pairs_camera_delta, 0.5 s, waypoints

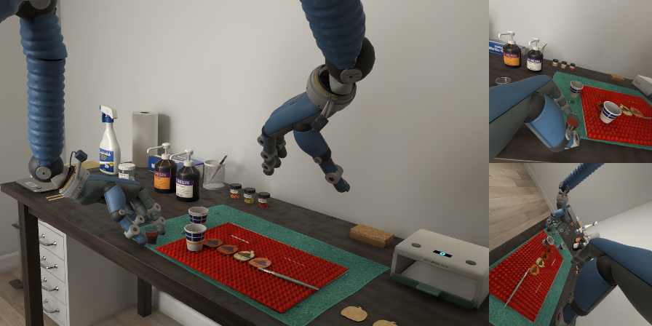R 129 22 1006, 28 76 59, -75 -21 62, 154, tips 26 -17 196, 37 167 198, 7 168 200, -22 168 194. L -256 186 1242, 59 80 -12, -44 20 -88, 30, tips 26 -36 198, 27 -114 200, 11 -70 119, -18 -64 106. Camera 1288, 6 -97 -24

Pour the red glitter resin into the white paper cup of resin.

R: position x=+0 y=+0 z=+0 thumb thumb_x=+0 thumb_y=+0 thumb_z=+0 index index_x=+0 index_y=+0 index_z=+0 middle middle_x=+0 middle_y=+0 middle_z=+0 ring ring_x=+0 ring_y=+0 ring_z=+0 | L: position x=+0 y=+0 z=+0 grip=-19 thumb thumb_x=+0 thumb_y=-11 thumb_z=+0 index index_x=+1 index_y=+14 index_z=+0 middle middle_x=+0 middle_y=+0 middle_z=+1 ring ring_x=+0 ring_y=+0 ring_z=+0
